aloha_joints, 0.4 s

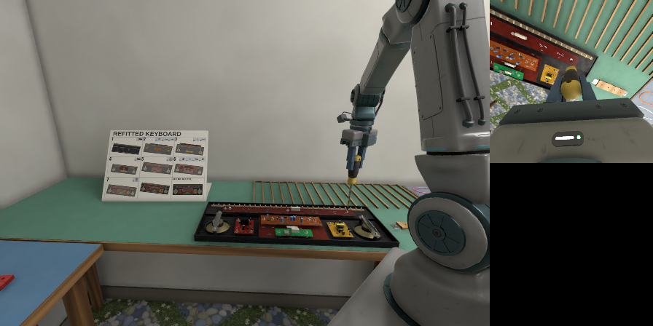R joints 21 16 -28 113 9 53 -38, 365 -308 199, 1 -1 -100, -27 -96 0, 32. Torso joints 494. Base. Camera 45 465 445, 71 -63 -30, -66 -75 1
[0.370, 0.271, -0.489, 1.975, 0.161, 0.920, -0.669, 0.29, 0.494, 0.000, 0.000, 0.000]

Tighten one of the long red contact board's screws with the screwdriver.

[0.512, 0.260, -0.332, 1.968, 0.118, 0.922, -1.497, 0.20, 0.494, 0.000, 0.000, 0.001]
